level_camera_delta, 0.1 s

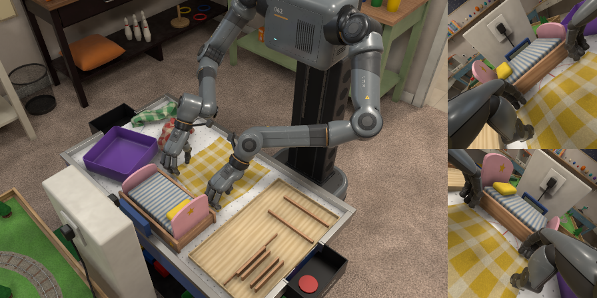R -193 1041 1012, 5 100 -4, -61 0 -79, 44, tips 17 17 123, 26 77 125, 6 77 124, -15 78 121. L -53 1038 867, -3 100 3, 78 1 62, 44, tips 17 -17 123, 26 -77 125, 6 -77 125, -15 -78 121. Base. Camera 1070, -3 69 72, 100 4 0

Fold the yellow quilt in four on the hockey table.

R501506500500501500501t500500500i500500500m500500500r500500500 L501506500500500501499t500500500i500500500m500501500r500500500 B500500500
